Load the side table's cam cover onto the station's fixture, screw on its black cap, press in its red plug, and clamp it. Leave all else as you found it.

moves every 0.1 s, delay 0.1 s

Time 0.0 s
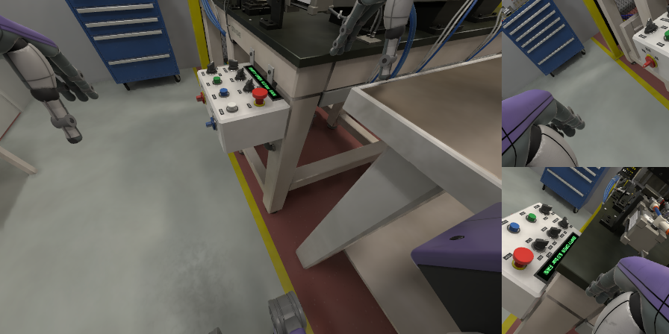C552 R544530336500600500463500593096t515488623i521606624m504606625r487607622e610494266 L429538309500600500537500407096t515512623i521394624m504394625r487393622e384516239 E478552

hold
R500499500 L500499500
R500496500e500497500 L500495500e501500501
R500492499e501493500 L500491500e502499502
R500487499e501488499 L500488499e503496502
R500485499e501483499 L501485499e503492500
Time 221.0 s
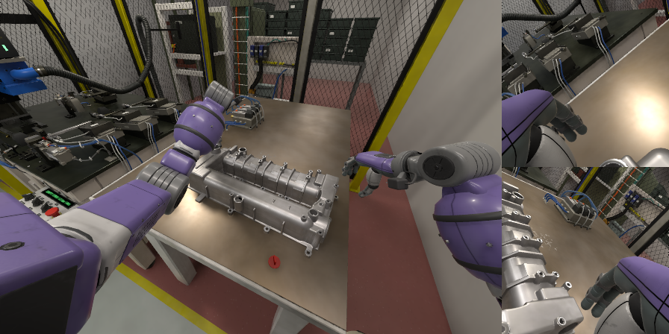C539 R570586339499598518476482595060t515510624i521585626m504585626r487585621e589577243 L455585400501600507578504438087t515504624i521403625m504402625r487401622e446568317 E526539

R489502499493483503500 L501501498494497503500
R489502498493484503500 L501501498495497503500
R489502498493484503500 L500500498495497503500
R489502499493484503500 L501500498495497503500
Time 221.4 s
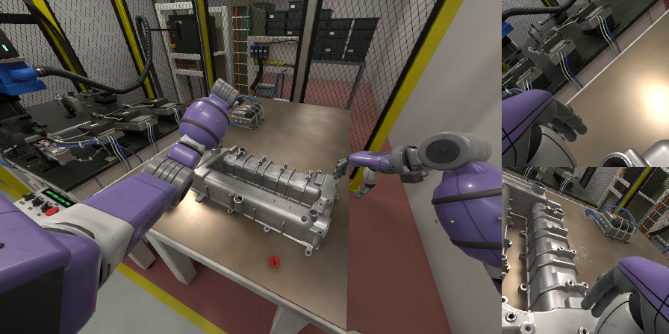C539 R565587338491599506454490588060t515510624i521585626m504585626r487585621e588573249 L455585398497600500581502441087t515504624i521403625m504402625r487401622e449564319 E526539

R489502499493484503500 L501500498495497502500
R489503499493484503500 L501501498495497502500
R489503499493484503500 L500500499495497503500
R488502499493483503500 L501501498495497503500
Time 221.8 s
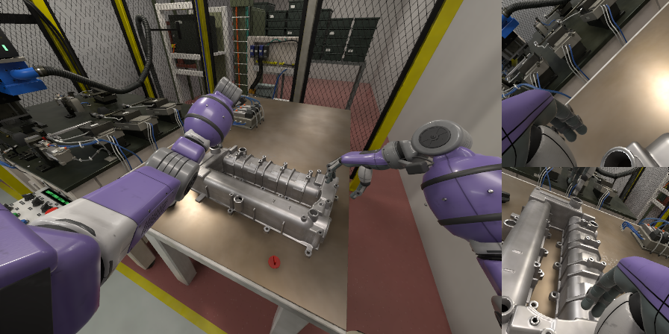C539 R560588337487599494435496576060t515510624i521585626m504585626r487585621e585568256 L455585397494600492583501445087t515504624i521403625m504402625r487401622e453561320 E526539

R489502499493484503500 L501501498495497502500
R490502499493486503500 L501501498496497502500
R491502498494488503500e490485515 L500500498496497502500
R493501499496490502500e494486511 L501500499497498502500
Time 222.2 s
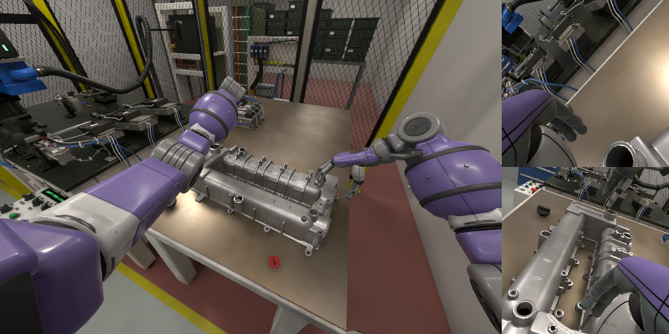C539 R555589336485597480419499559060t515510624i521585626m504585626r487585621e580563264 L456586396491598485586500449087t515504624i521403625m504402625r487401622e456556322 E526539

R495501499497493501500e496489508 L501500499498499501500
hold
R499500500500499500500
hold
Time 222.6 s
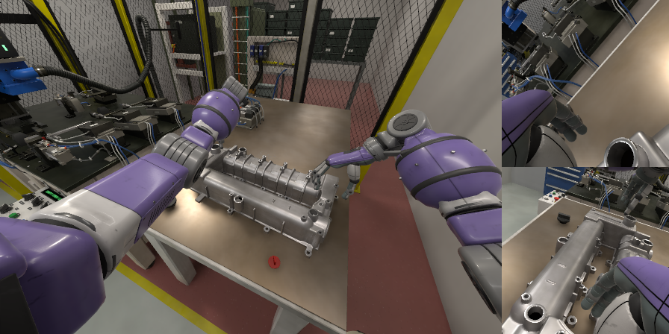C539 R553589335485595474413500550060t515510624i521585626m504585626r487585621e578558267 L456586396489598481587500450087t515504624i521403625m504402625r487401622e458554322 E526539

hold
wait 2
R501499500
hold
hold
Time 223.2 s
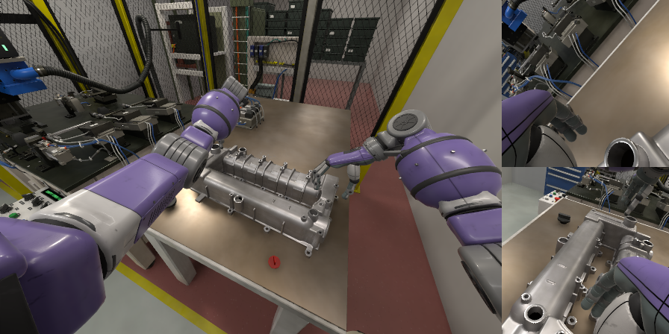C539 R553589335485596474413500549060t515510624i521585626m504585626r487585621e578558267 L456586396490598481587500450087t515504624i521403625m504402625r487401622e458554322 E526539

hold
L500499501
R500500499 L501498502
L502495503502500500500e506498499
L503493504503501499500e510501498
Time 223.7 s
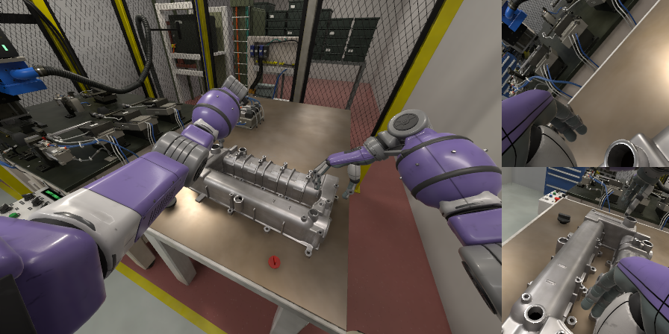C539 R553589335485596474413500549060t515510624i521585626m504585626r487585621e578558267 L456585396490598482587500450087t515504624i521403625m504402625r487401622e458553322 E526539

L503492505503501499500e513501498
L502494505503500499500e515501498
L501495503e516502497
L500498501e517502496
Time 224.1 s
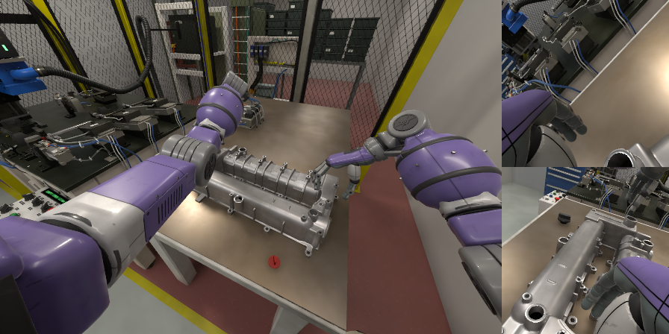C539 R553589335485596474413500549060t515510624i521585626m504585626r487585621e578558267 L457582398491599486587500450087t515504624i521403625m504402625r487401622e463553322 E526539

L498503498499500501500e518502495
L497506496498500501500e516502495
L498509494497500502500e514502495
L498509494497500502500e511502496
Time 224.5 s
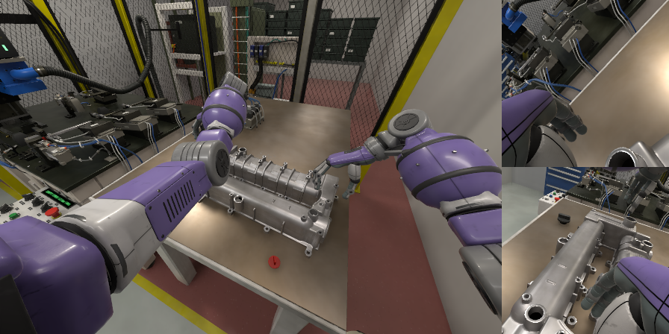C539 R553589335485596475413500549060t515510624i521585626m504585626r487585621e578558267 L456583397491598484587500450087t515504624i521402625m504402625r487401622e470554320 E526539

L499506496498500501500e507501498
Le503501499
L500502499
hold
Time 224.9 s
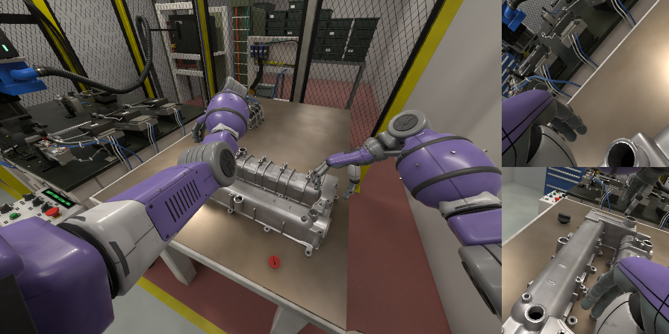C539 R553589335485596474413500549060t515510624i521585626m504585626r487585621e578558267 L456586396490598482587500450087t515504624i521402625m504402625r487401622e474555319 E526539

L500500500
hold
R500504500 L500504500
R499512500 L500512500
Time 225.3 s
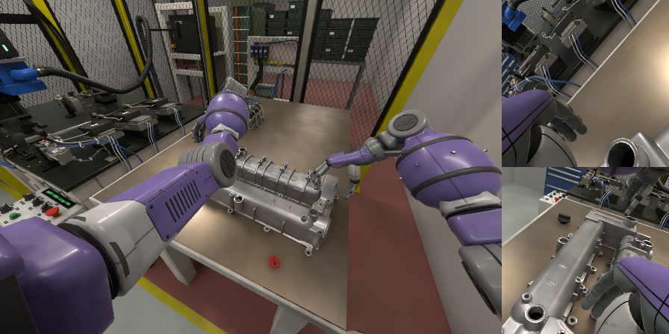C539 R553589335485596475413500549060t515510624i521585626m504585626r487585621e578558267 L456586396490598482587500450087t515504624i521402625m504402625r487401622e474555319 E526539

R499521500 L501521501
R499526500 L501526501500499500500
R500529500 L500529500
R500529500 L500529500
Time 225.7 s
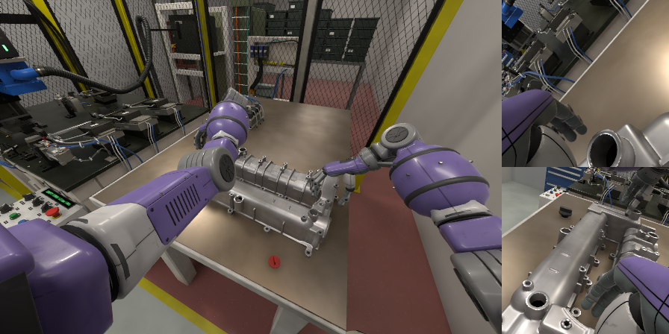C539 R552598335485596474413500549060t515510624i521585626m504585626r487585621e577561266 L456595396490598482587500451087t515504624i521402625m504402625r487401622e473557318 E526539

R500527500 L500528500
R500523500 L500523500
R500519500 L499519500
R500514500 L500513500
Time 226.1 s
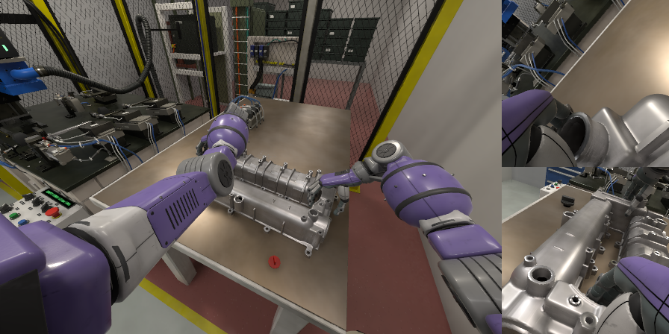C539 R553609335485596474413500549060t515510624i521585626m504585626r487585621e575565266 L456606396490598482587500451087t515504624i521402625m504402625r487401622e472560317 E526539

R500509500 L500509500
L500504500
hold
hold
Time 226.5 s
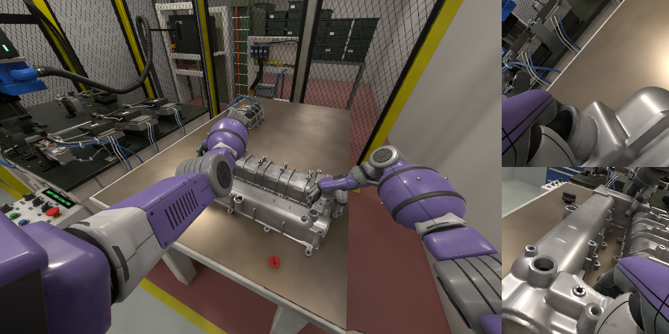C539 R552612335485596475413500549060t515510624i521585626m504585626r488585621e574566266 L456609396490598482587500451087t515504624i521402625m504402625r487401622e471561317 E526539

Rt500505500i500496500m500495500r499495500 Lt500494500i500506500m500505500r500504500
R500500500499501500500
Ri500496500m500495500r499495500 Lt500494500i500505500m500505500r500504500
Rt500504500i500495500m500494500r500495500 Lt500494500i500505500m500505500r500504500
Rt500504500i500495500m500494500r500495500 Lt500494500i500506500m500505500r500504500
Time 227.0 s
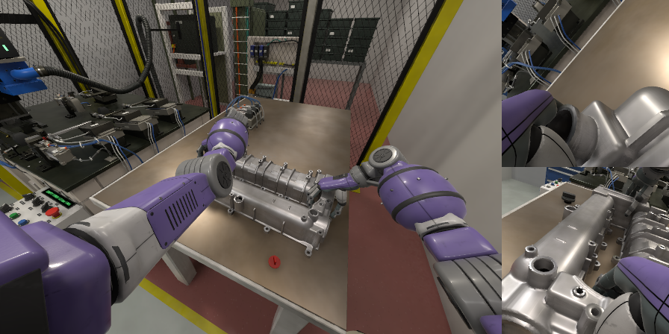C539 R552612335485595474413500549052t515514624i521581626m504580626r488582621e574566266 L456609396490598482587500451076t515498624i521408625m504407625r487405622e471561317 E526539

Rt500504500i500495500m500494500r499495500 Lt500495500i500505500m500505500r500504500
Rt500504500i501494500m500494500r499495500 Lt500495500i500505500m500505500r500505500
Rt500504500i501494500m500494500r499495500 Lt500495500i500505500m500505500r500505500
Rt500504500i500494500m500497500r499495500 Lt500501500i500501500m500505500r500505500
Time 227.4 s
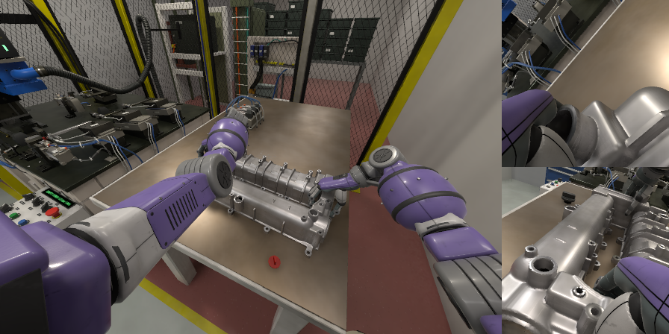C539 R552612335485595474413500549040t515518624i521575626m504572626r488577621e574566266 L456609396490598482587500451063t515492624i521414625m504413625r488411622e471561317 E526539

R501501500t500499500i500494500m500500499r499495500 Lt500492500i500504500m500502500r500506500
Ri500496500r499495500 Lt502473497i500515499m500506499r500506500
Rt501518496i500490497m500492497r499491500 Lt503456489i499524497m500512498r500506499
Rt503536488i500480493m500487496r500491500 Lt504451485i499527495m500514497r500507499
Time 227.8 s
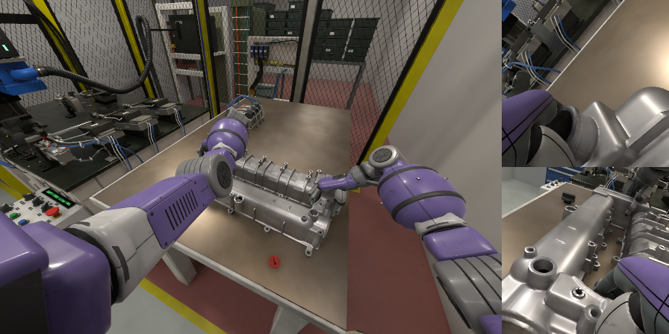C539 R552612335485596474413500549037t515519624i521570626m504571625r488572622e574566266 L456609396490598482587500451059t515490624i521417625m504416625r487416622e471561317 E526539

R502501500t505547480i499473490m500484495r500493498 Lt504451484i499529494m500516497
Rr500492498
Ri499473490m501484495 Lr501508499
Rr500493498
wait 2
R501501501 L501500499
R498501503 L504500498500500501500
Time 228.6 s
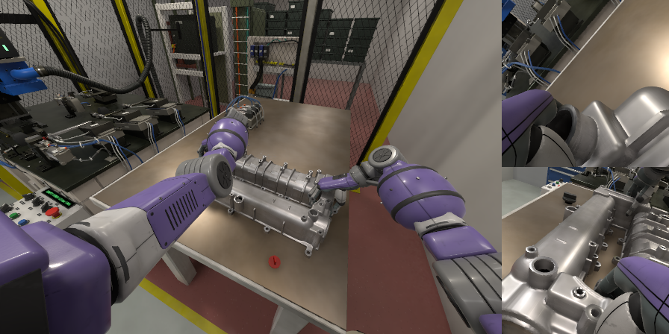C539 R552612335485595474413500549032t515522624i519569625m504569625r488570622e574566266 L456609396490598482587499451058t515489625i521417625m504416625r488416621e471561317 E526539

R496501504 L506500496
R494501505 L508500495
R493500506 L510500495
R492500506t505549479i501478491m500489495 L511501494r500507500
